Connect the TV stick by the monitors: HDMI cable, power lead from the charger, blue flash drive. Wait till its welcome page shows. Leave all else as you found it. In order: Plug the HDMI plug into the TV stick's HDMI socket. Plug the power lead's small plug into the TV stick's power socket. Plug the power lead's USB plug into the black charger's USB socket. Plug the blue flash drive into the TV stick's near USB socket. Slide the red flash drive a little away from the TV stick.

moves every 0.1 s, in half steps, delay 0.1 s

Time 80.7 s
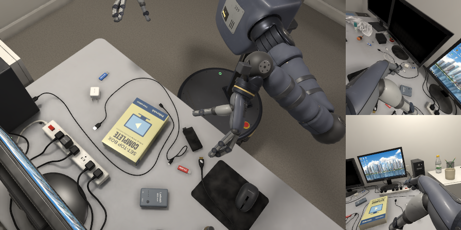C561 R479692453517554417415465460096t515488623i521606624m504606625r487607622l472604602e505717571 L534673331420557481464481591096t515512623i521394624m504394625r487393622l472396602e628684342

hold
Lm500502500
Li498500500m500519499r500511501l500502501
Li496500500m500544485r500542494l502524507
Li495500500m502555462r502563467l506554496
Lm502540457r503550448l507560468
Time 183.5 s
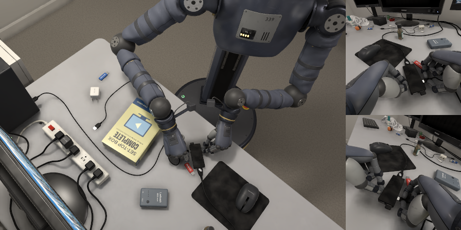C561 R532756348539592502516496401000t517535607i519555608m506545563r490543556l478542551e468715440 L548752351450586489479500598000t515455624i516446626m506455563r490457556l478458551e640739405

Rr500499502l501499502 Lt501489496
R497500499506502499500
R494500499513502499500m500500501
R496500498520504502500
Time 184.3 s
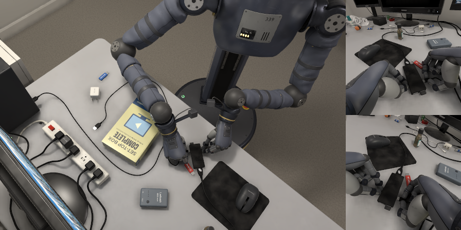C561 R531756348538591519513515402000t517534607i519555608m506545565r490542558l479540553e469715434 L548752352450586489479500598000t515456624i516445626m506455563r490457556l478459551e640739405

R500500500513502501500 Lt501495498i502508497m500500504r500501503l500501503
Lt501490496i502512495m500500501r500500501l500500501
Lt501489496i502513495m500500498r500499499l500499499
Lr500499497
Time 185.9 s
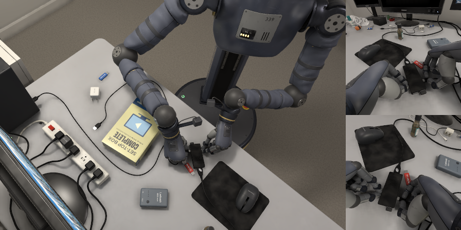C561 R531755349537588529503531405000t517535607i519555608m506545563r490543557l478542552e471715427 L548752351450586489479500598000t515456623i517446626m506456567r490459560l479459554e640739405

R503502501 Lm500500497r500499497
R503502501503498501500 Lm500499498l500499498
R503504501504494500500 Li501512496m500499498r500499498
R504504500506490499500 Lt501489497l500500499
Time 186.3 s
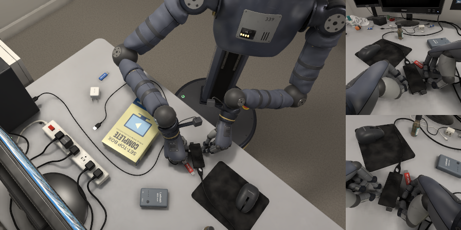C561 R531755349537588531504532405000t517535607i519555608m506545563r490543556l478541551e471715427 L548752352450586489479500598000t515456623i518446626m506455564r490458557l478458552e640739405

R506504501507488500500
R506504501508488502500 Lt501497499i501505498m500500499l500500499
R504506500506488501500 Lt501498499i501505498m500500501r500501501l501500501
R504506500497490499500 Lm500501503r500501502l501501502
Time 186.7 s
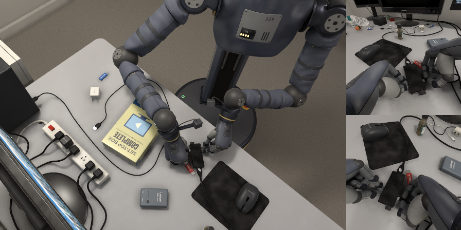C561 R531755349533586538512536407000t517534607i519554608m506545563r490543556l478541551e472714423 L548752352450586489479500598000t515456624i517445626m506455563r490457556l478458551e640739405

R506504501492494498500 Lt501496499i501507498m500501504r500501503l501501503
R506504501492500498500 Lt501492497i501511496
R506504501494504499500 Lt501490496i501513495m500500499r499500500l500499500
R506502501504502500500 Li502513495r499499498l500499498
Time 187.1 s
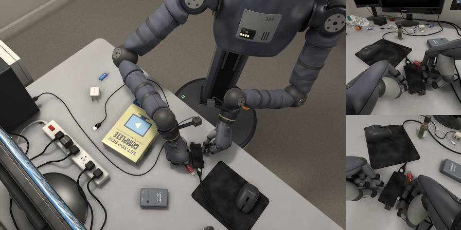C561 R532755349534588533513530406000t517535607i519554608m506545563r490543556l478541551e471714425 L548752352450586489479500598000t515456624i516446626m506456566r490458559l479459554e640739405

R504502500510500501500 Lt501489496i502513495m500500497
Lm500499498r500499498
Ll500500499
hold
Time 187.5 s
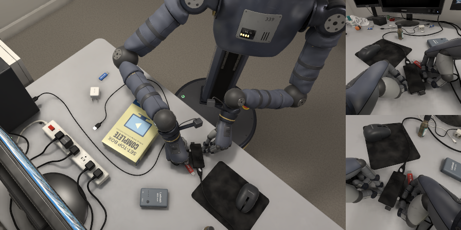C561 R532755349534587536512534407000t517535607i519554608m506545563r490543556l478541551e472714424 L548752352450586489479500598000t514455623i516446626m507455563r490457556l478458551e640739405

Lm500500499
R503504501498500501500 Lt502488496i503514495
R500502500493500504500 L500498500
R497502499491502508500 L500492500
R496500500491510508500e501506516 L497484499i501515494
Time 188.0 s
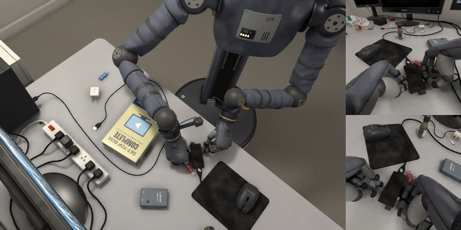C561 R531755349532589533511531406000t517535607i519555608m506545563r490543556l478541551e472714424 L548752352450586489479500598000t514455624i518446626m507455563r490457556l478458551e640739405

R495500503491516508500 L492480498
R497500502495518508500t501507496m500501499 L486486497
R498498501498518508500t501505497i501495497 L482492497
R498498501500514507500t501504498i501496498m500500501r500500501l501500501 L482496497
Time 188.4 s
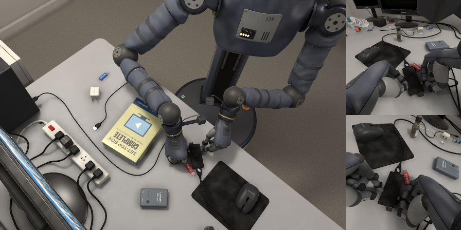C561 R530755349529592525497527404000t517535607i519555608m506545563r490543556l478541551e472715427 L545749351450586489479500598000t514455624i516446626m507455562r490457556l478458551e636738404

R501500502500508504500m500499502 L486500497
R501500502r500499502l501499502 L492506498t501495499i501507498m500499499r500499498l500499499
Rm500500502 L497508499t501498499i501505499m500500501r500500501l501500501
L501510502i501505499m500501503r500501502l501501502
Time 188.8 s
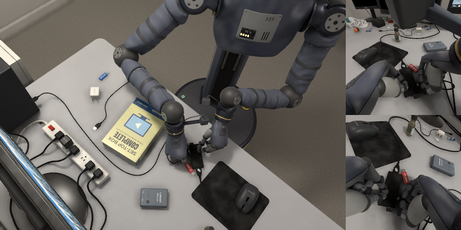C561 R530755349528593524493527404000t517535607i519555609m506544565r490542558l479541553e472715427 L543749351450586489479500598000t514455624i516445626m507454562r490457556l478458551e635737403

L501512502i501505498m500501504r500502503l501502503
Rt501505498 L500514500t501494497i502509496m500501504r500501503
Rt501506497i501495497 L500514500t501489495i502514494m500500501r500500501
Ri501494497m500500499r500501499l500501499 Li502514495m500500498r500499499l500499499
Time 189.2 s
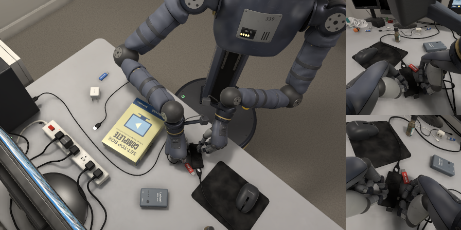C561 R530755349528593524493527404000t517535607i519555609m506545566r490542558l479540553e472715427 L543749351449585489479500598000t515455623i517446626m507456567r490458559l478460554e635738404

Rm500500498r500501498 Lt501491497i502511496r500499498
Rt501504498i501496498m500500499r500500499 Lt500494499i501508498m500500499r500500499
Lt500494499m500500501r500501501l501500501
Rt501505498i501495497m500500501r500500501 Lm500500502
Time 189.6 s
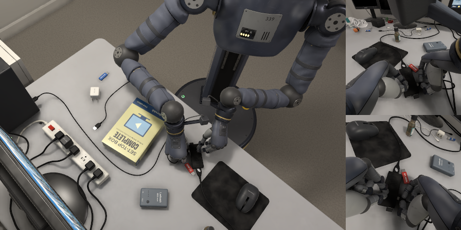C561 R530755349528593524493527404000t517535607i519555609m506545564r490542557l478541552e472715427 L543749351449585489479501598000t515455624i517445626m507456565r490458558l478459552e635738404

Rt501506497i501494496r500501500 Lm500500502
R500500500499500498500t501507497i501493496m500500499r500501499 Lt501494498r500500501l500501501
R499502503500500496500t501508496i501492495l500500499 Lm500500501
R499502503501500494500m500500498
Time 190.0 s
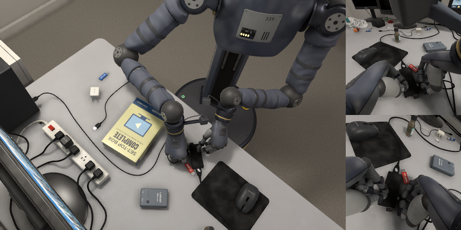C561 R530755349529593523493526404000t517535607i519555609m506545564r490543557l478541552e472715427 L543749351449585489479501598000t515455624i516445626m507456567r490458559l479460554e635738404

R500502500500498496500r500500499
R500502500500496496500
R500502500500494496500t501505497i501494497
R500502500500492496500t501506497
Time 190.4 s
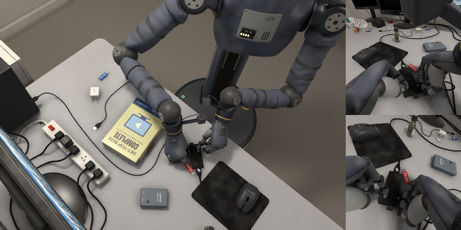C561 R530755350532592524497526404000t517535607i519555609m506545563r490543556l478541551e471715429 L543749351449585489479501598000t515455624i516445626m507456567r490458560l478460554e635738404

R501502497500488496500t501507496i501493496
R502502496501486497500t501508496i502492495
R502502496502486499500t501507496i501493496
R502502496501486497500t501505497i501495497
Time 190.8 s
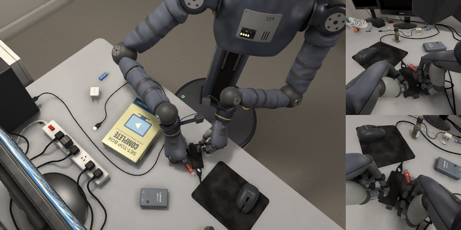C561 R531755349532591527506526404000t517535607i519555609m506545563r490543556l478541551e471714428 L543749351449585489479501598000t515455624i516445626m507456567r490458560l478460554e635738404

R502502496502486496500m500500501r500500501l501500501
R502502496503488498500t501506497
R503502498i501494497
R503502501498504501500t501507496i501493496r500500499
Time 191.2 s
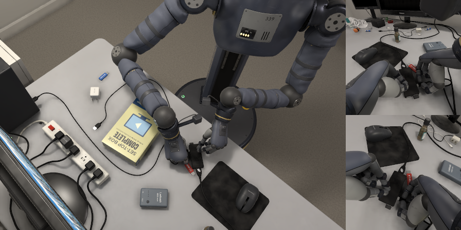C561 R531755349531590531515527405000t517535607i519555608m506545564r490543557l478541552e471713426 L543749351449585489479501598000t515455624i516445626m507456567r490458560l478460554e635738404

R503502501496508500500t501508496m500500499l500500499
R504502500500504500500t502509496i502492496
hold
hold
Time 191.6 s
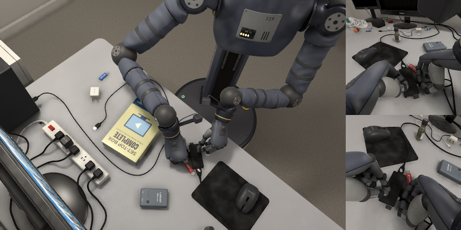C561 R531756349531590529511526404000t517535607i520555609m506545563r490543556l478541551e471714427 L543749351449585489479501598000t515455624i516445626m507456567r490458560l478460554e635738404

Ri501492495
hold
hold
R502500499 L500508500
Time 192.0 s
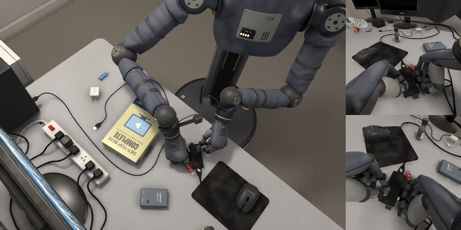C561 R531756349531590529511527404000t517535607i520555609m506545563r490543556l478541551e471714427 L543749351449585489479501598000t515455624i516445626m507456567r490458560l478460554e635738404

L500504500501500497500e500498493
L499502503488494496500e497502499
R500500500 L499502506475486494500i502510497
Rt501508496 L498504508471484495500
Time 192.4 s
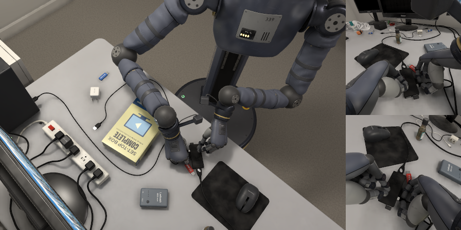C561 R531756349532590529511527404000t517535607i520555609m506545563r490543556l478541551e471714427 L543749351452585479474510596000t515455624i516445626m507456567r490458560l478460554e634738404

Rt501506497i499494497 L498504508470484493500
Rt501504498i499496498m500500501r500500501l500500501 L498506508470482493500
Rm500500502 L498506508468482494500e486500511
Rr500499502l501500502 L498506508468484494500e487496494
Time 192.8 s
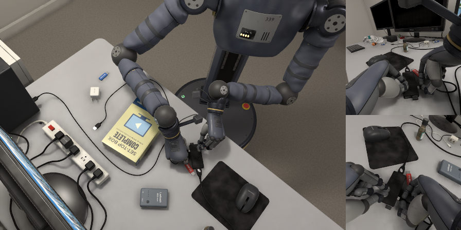C561 R531755349532590529511527404000t517535607i519555609m506545563r490543557l478541551e471714427 L543749352459581457465530589000t515455624i517445626m507456567r490458560l478460554e632739407

Rm500500502 L497506507471484495500t500497499i500506498e487492482
L499508503482490497500e490492480
L500508500t500498499m500500501e498492482
L502510499i501506498e502494485
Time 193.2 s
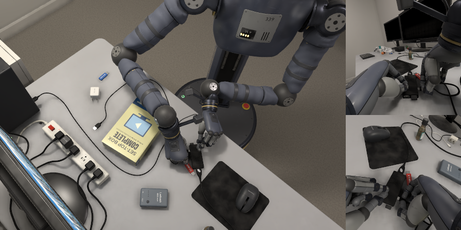C561 R531755349532590529511527404000t517535607i519555609m506544565r490542558l479541553e471714427 L543749352466572440459546579000t515455624i516445627m507456567r490458560l478460554e629737405

Rm500500501 L501512497i501506498r500500501e502494485
Lt500499499
Lt500497498i502509497l501500501
L502510496i502509497
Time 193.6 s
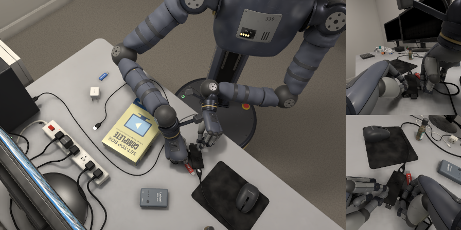C561 R531755349532590529511527404000t517535607i519555609m506544566r490542558l479541553e471714427 L543749352466572440459546579000t516454622i517444626m507456568r490458561l479460555e629736402

hold
Lt500498499i501508498
R499502498499500503500 Li501507498r500500499l500500499
R497500499498502504500
R497500499498506508500
R499500498499508513500 Lt499499499
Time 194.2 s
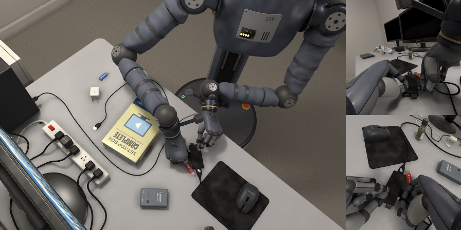C561 R530755349530591527510526404000t517535607i519555609m506544566r490542558l479541553e471714427 L543750352466572440459545579000t516454622i517444627m507456568r490458560l479460554e629736402

R501498497499508513500 Li501506498
R499498498499508510500 Lt499499499
R500498500500506504500 Lt499499499
hold
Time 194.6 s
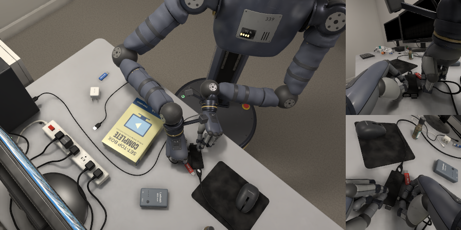C561 R530755349524594525502525403000t517535607i519555609m506544566r490542558l479541553e471714426 L543750352466572440459545579000t516454622i518445626m507456568r490458560l479460554e629736402

Li500505498
Lt499500499
hold
R501502497504500500500
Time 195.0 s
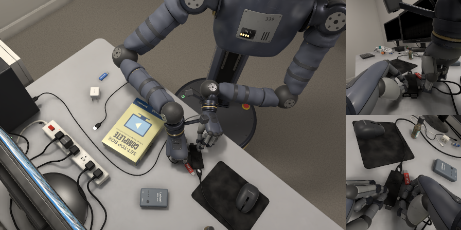C561 R530755349524594525501526403000t518535607i519555609m506544566r490542558l479541553e471714426 L543750352466572440459545579000t516455621i518444626m507456568r490458560l479460554e629736402

R501502497507500500500
R502502499
hold
Li501504499
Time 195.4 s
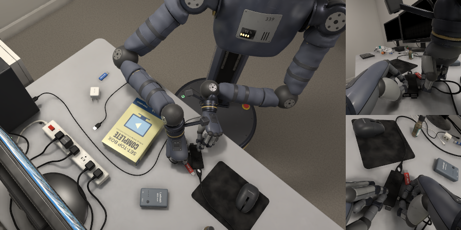C561 R530755348524593528501529404000t518535607i519555609m506544566r490542558l479541553e472714424 L543750352466572440459545579000t517455621i518445626m507456568r490458560l479460554e629736402

Lt499500500
Li500504499
hold
R500500500502500499500
R503500501503498501500
hold
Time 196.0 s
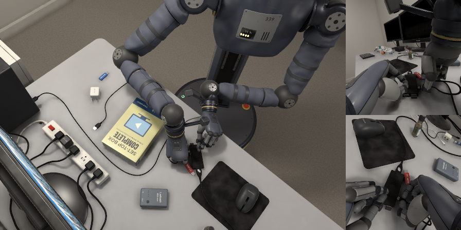C561 R530755349524593528501529404000t518535607i519555609m506544566r490542558l479541553e472714424 L543750352466572440459545579000t517455620i518445626m507456568r490458560l479460554e629736402

R503500501503498501500
Rt500506497i501495497
R503502501502496499500t500505497 Lt499501500
R503502498503494498500t500506497i501494497m500500499
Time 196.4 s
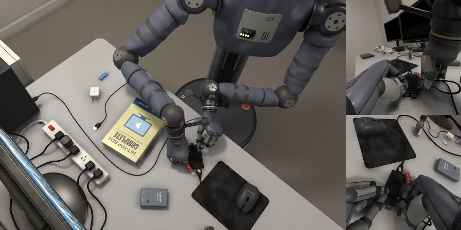C561 R531755349523592530503531405000t517535607i519555609m506544566r490542558l479541553e472714423 L543750352466573440459545579000t516455620i518445626m507456568r490458560l479460554e629736402

R503502498503494498500t501507497i501494496m500500498r499501499l500500499
R504502500501494497500t501508496i501493496r499501498 Li501503499
R504502500501492497500m500501498l500500498 Lt499501500
Rt502509495i502492495
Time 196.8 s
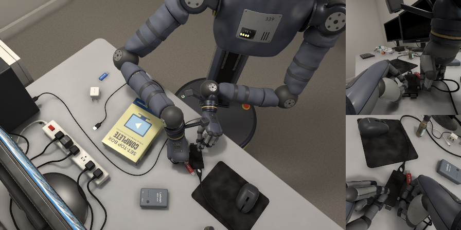C561 R531755349524592532508531405000t517535607i519555609m507544564r490543557l478541552e473713422 L543750352466573440459546579000t516455620i518445626m507456568r490458560l479460554e629736402

R503502501499500498500t501509495 Li500504499
R503502501498502497500 Li500503499m500500499
hold
R500502500 Li500504499
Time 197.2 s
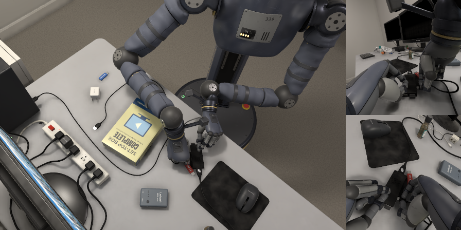C561 R532755349525592532509530405000t517535607i520555609m507545563r490543556l478541551e472714423 L543750352466573440459546579000t516455619i518445626m507456568r490458560l479460554e629736402

Lt499500500i500505499
Lt499501501i500503499
Lt499501500i500504498
R498500501500504500500 Li500503499r500500499l500499500
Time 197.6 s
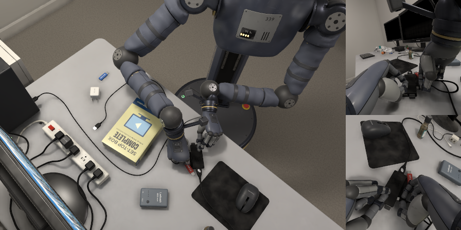C561 R532755349525592532509530405000t517535607i520555609m507545563r490543556l478541551e472714423 L543750352466573440459546579000t516454620i518445626m507456567r490458560l479460554e629736402

R496500500500510500500
R494500501499520503500t501507496i500494496r500501499l500501500e504510510 Lt499501501
R495500503500528504500t501505498i500496498 Li500504499
R498500504502528503500m500499501r500500501l501500501 Li500503499
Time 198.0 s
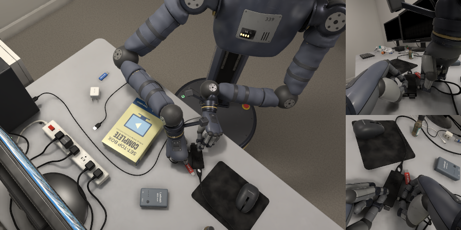C561 R531755349527592528498530405000t517535607i519555609m507545563r490543556l478542551e472714424 L543750352466573440459545579000t516454619i518445626m507456567r490458559l478459554e629736402

R497502502503524501500m500499502r500499502 Lt499501500i500504498
R498502501503518501500l501499502 Li500503499
R501502502503510501500i500495497 Lt499502500
Rt500506497 Lt499501500i501504499
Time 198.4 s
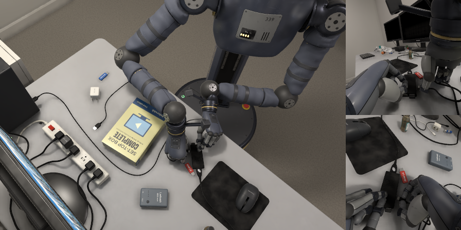C561 R531755349531592525482532407000t517535607i519555609m507544565r490542558l479541553e473716425 L543750352466573440459545579000t516455619i518445626m507456567r490458559l478459554e629737402

Rt501507496i501494496m500500499r500500499l500500499 Lt499499500i501506498m500500499l500500499
Rt501508496i501493496 Lt499498500i501507498m500500498r499499499
Rm500501498r500501498 Lt500497499i501507497m500500498r499499498l500500498
Rt501509495i502492495l500501499 Lt499501500i500503499m500500497r500499497l500499498
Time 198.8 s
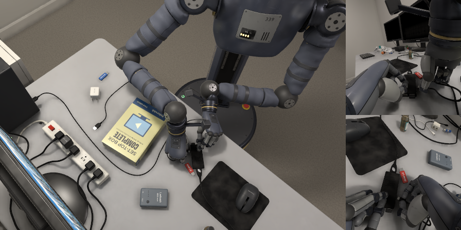C561 R531755349531592525482532407000t517535607i519554609m507545564r490543557l478541552e474716425 L543750352466573440459545579000t516454619i519446626m507456565r490458558l478459553e629737402

Lt499505502i499498501m500500499r500500499l501500499
L500498500t499516503i499496502m500501510r500502509l501502508e500496493
R500502500 L500494500t498516503i499498501e500492486
L502492496t498513503i499501500l500501506e500494486
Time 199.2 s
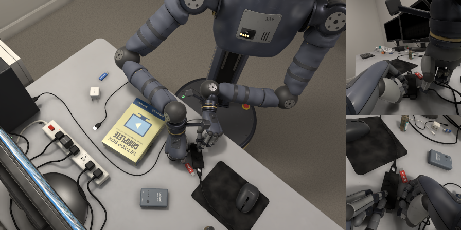C561 R531755349531592525482532407000t517535607i520554609m507545563r490543556l478542551e473716426 L543749352466573440459546579000t516462620i518442627m507457572r490460564l479461558e629736400

L503494493i499503499
L503498493t499506502i500503499
L502504496t499508502i500503499
L502510499t501490497i503519492m500500498r500500499l501500499
